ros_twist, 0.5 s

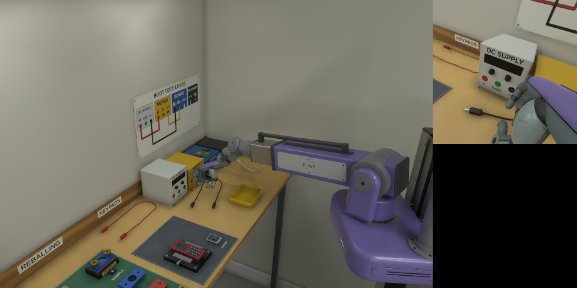R 612 -318 59, 16 38 -91, 93 -36 1, 9, tips 17 28 104, 18 67 106, 6 37 87, -9 31 78, -18 32 70. Base. Camera 442 953 845, 8 -91 -41, -100 -9 0

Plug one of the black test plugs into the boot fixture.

twist: {linear: {x: 0.031, y: 0.046, z: -0.024}, angular: {x: 0.00, y: 0.02, z: 0.30}}
gripper: {position: 0.009}
thumb: {thumb_x: 0.000, thumb_y: 0.000, thumb_z: 0.000}
index: {index_x: 0.000, index_y: 0.000, index_z: 0.000}
middle: {middle_x: 0.000, middle_y: 0.000, middle_z: 0.000}
ring: {ring_x: 0.000, ring_y: 0.000, ring_z: 0.000}
little: {little_x: 0.000, little_y: 0.000, little_z: 0.000}
cmd_vel: {linear: {x: 0.000, y: 0.000}, angular: {z: 0.000}}
